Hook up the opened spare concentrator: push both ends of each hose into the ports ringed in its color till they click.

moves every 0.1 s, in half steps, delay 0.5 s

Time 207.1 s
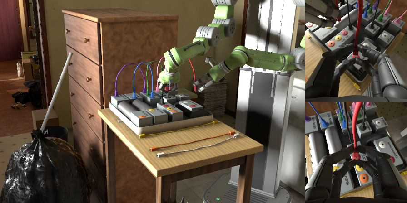C518 R518614647491571570599500513002t518491646i518509646m482506645r482496646e568552664 L556614650432566531541500591002t518508646i518490647m482495645r482505645e676575641

hold
hold
hold
hold
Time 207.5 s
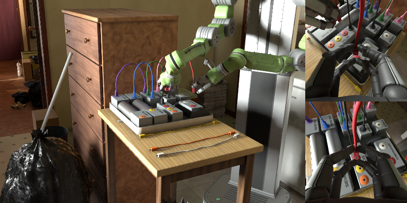C518 R518615647490569571599500513002t518491646i518509646m482506645r482496646e568553663 L556615650431566531541500591002t518508646i518490647m482495645r482505645e675577641

R503520505 L502520504498500499500
R501542508498500499500 L498540506495500496500
R500556510 L497554508495500493500
R498554509 L495550506495500493500
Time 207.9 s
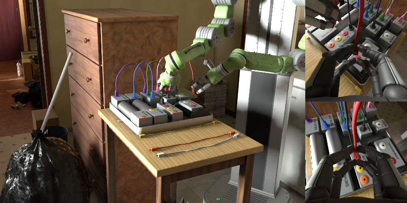C518 R518615647490569571599500513002t518491646i518509646m482506645r482496646e568553663 L555615650432566531541500591002t518508646i518490647m482495645r482505645e675577641

R501544508497500500500 L499544504
R501528506 L499528504497500498500
R503518505 L502518504
R503512502 L502512501
